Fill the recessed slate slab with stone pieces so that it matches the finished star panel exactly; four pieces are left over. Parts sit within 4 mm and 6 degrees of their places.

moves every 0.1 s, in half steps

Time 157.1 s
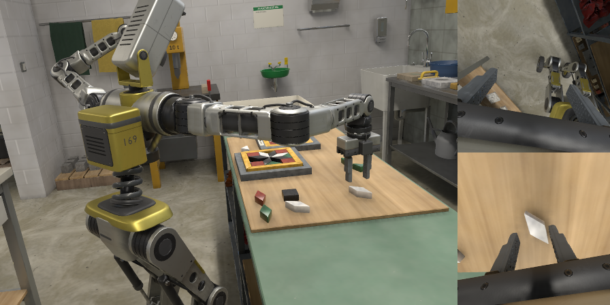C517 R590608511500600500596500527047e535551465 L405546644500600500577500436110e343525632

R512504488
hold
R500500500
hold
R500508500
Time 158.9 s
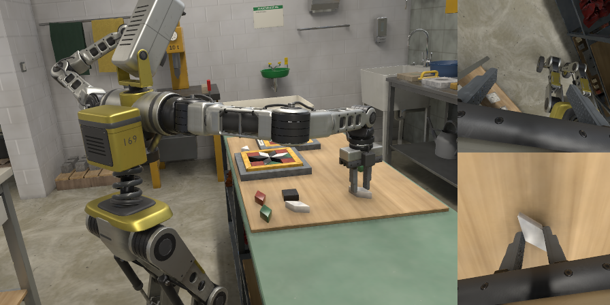C517 R591615511500600500596500528030e535551465 L405546644500600500577500436110e343525632

R500474500
R500460500
R497452501
R489462515499504502500
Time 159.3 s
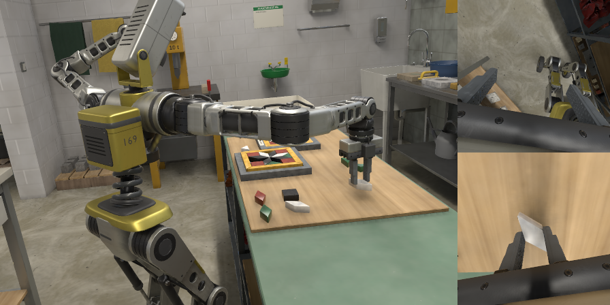C517 R591608511501600500596499528030e535551465 L405546644500600500577500436110e343525632

R475478532
R458488556500506500500
R444488571500506500500
R438488580500506500500
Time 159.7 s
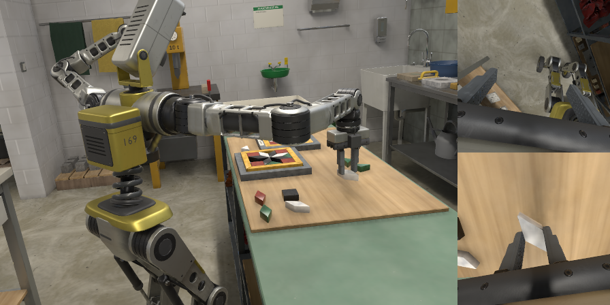C517 R583604521500600500597500524030e536551466 L405546644500600500577500436110e343525632

R438490580502506501500
R438492580502506501500
R438494580499506502500
R437496581499506502500
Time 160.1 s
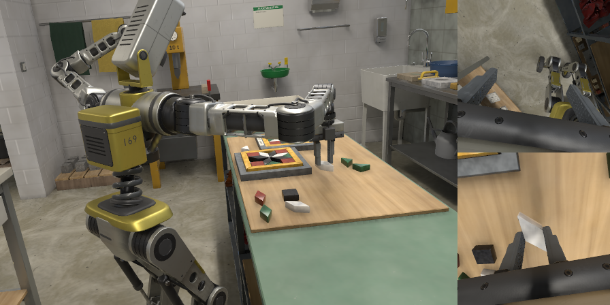C517 R569602538500600500598500520030e540552472 L405546644500600500577500436110e343525632

R438496580500506500500e525500546
R438498580502506501500e525498551
R438500580502508501500e525500557
R438502580500508500500e523506565
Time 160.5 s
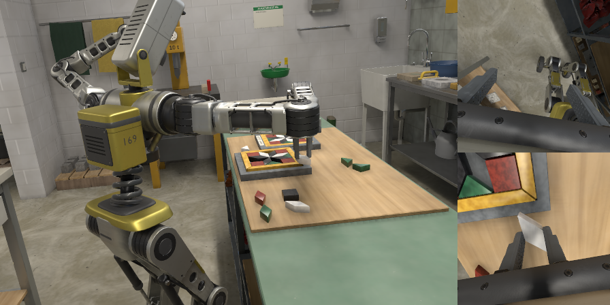C517 R556602555500600500599500515030e545552484 L405546644500600500577500436110e343525632

R438502580500506500500e523500572
R436504579500506500500e518500576
R440506576502506501500
R453508562502506501500
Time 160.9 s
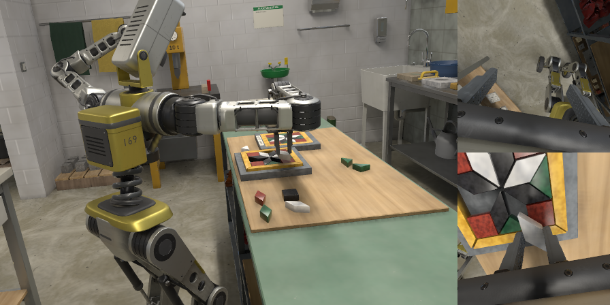C517 R543603572500600500600500510030e549552500 L405546644500600500577500436110e343525632

R467506544
R481504522500502500500
hold
hold
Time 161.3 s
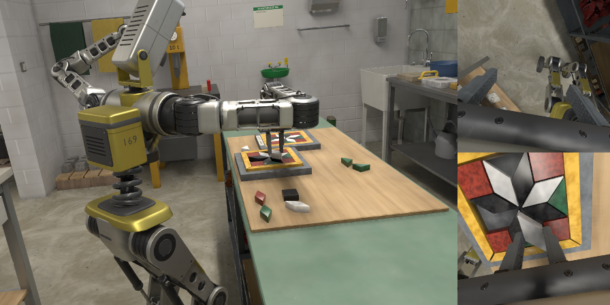C517 R538604578500600500600500508030e550553507 L405546644500600500577500436110e343525632

hold
R500502500
R501506498
R501510498
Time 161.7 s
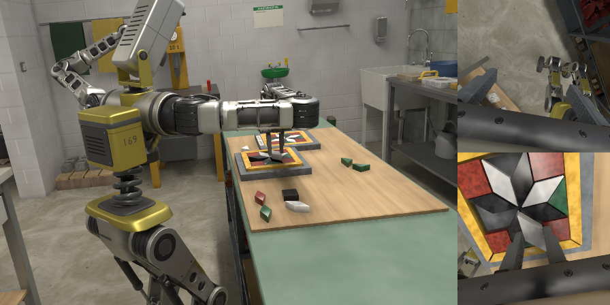C517 R538605577500600500600500508030e550553507 L405546644500600500577500436110e343525632

R501512498
R500512500
R500510500
R500510500
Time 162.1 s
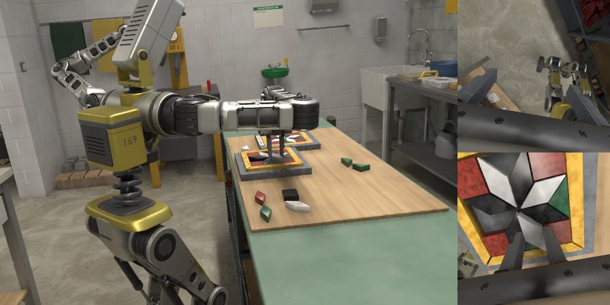C517 R538607577500600500600500508030e550554506 L405546644500600500577500436110e343525632

R500512500
R500512500
R500510500
R500510500
